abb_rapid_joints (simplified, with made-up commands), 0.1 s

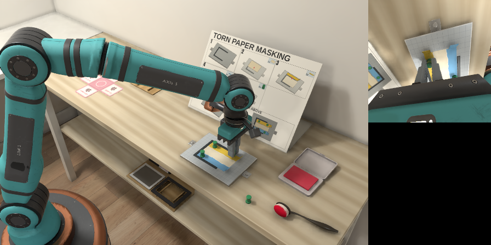R joints 36 14 96 0 70 -134, 646 -427 33, 0 0 -100, -99 -14 0, 11. Camera 37 -980 808, 47 62 -63, 78 -63 -4
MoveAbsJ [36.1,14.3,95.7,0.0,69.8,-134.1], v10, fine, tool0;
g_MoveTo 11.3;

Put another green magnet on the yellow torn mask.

MoveAbsJ [36.1,14.4,96.0,0.0,69.5,-134.1], v30, fine, tool0;
g_MoveTo 0.0;
